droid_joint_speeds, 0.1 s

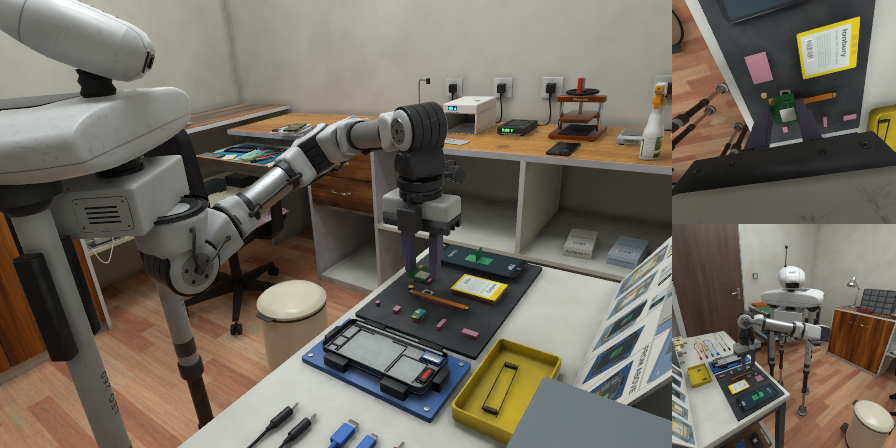R joints -50 110 70 108 65 102 61, 665 -64 61, 1 -1 -100, 82 -57 1, 33. Torso joints 379. Base. Camera 601 -732 419, -9 92 -38, 99 7 -9

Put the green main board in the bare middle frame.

[0.48, 0.15, 0.09, -0.01, -0.05, -0.14, -0.45, 0.72, 0.000, 0.000, 0.000, 0.00]
